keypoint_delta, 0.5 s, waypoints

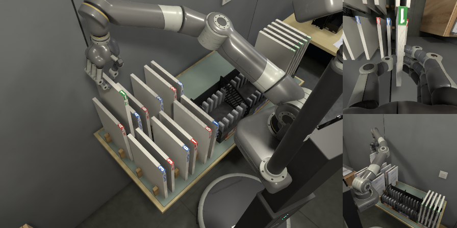R -253 768 709, -8 100 -6, -74 -10 -67, 10, tips 0 -17 175, 30 16 178, 0 16 178, -30 17 178. Base. Camera 1261, -1 82 58, 100 2 0

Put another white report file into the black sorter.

R516360505497499494512501507t500518492i500488496m500490496r500490496 B500500500
